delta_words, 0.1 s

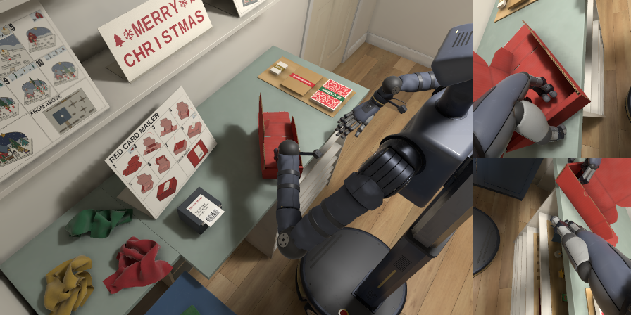R 520 1107 994, 10 99 4, -92 11 -37, 30, tips 57 103 74, 27 143 97, 4 153 102, -18 144 97, -40 123 85. L 196 1133 810, 0 99 -15, -8 -15 -98, 50, tips 15 -14 124, 24 -80 126, 6 -79 125, -10 -41 66, -22 -39 60. Base. Camera 2033, 0 79 61, 100 0 0

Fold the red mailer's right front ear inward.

R right 0 close 1t498501500i500500500m499500500r500500500l500499501 L left 1 up 2 ccw 5 tipleft 1 close 1t500499500i500500500m500500500r500500500l500500500 B500500500
